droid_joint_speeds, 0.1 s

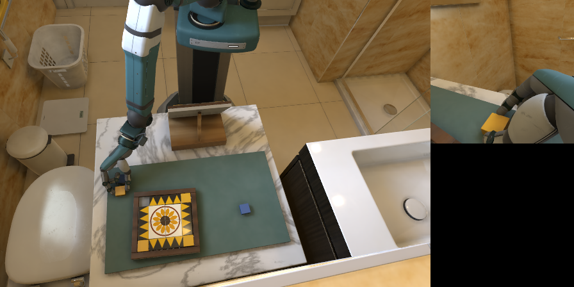R joints 25 59 103 -41 62, 666 -245 27, 71 25 -66, 34 -94 2, 15, tips 15 27 125, 15 69 126, 6 44 74. Torso joints 571. Base. Camera 936 -12 822, -49 7 -87, -1 100 9

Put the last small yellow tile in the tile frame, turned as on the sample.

[0.00, -0.08, -0.06, 0.34, -0.24, 1.00, 0.000, 0.011, -0.007, 0.000, -0.012, -0.002, 0.000, 0.000, 0.000, 0.001, 0.000, 0.000, 0.00]
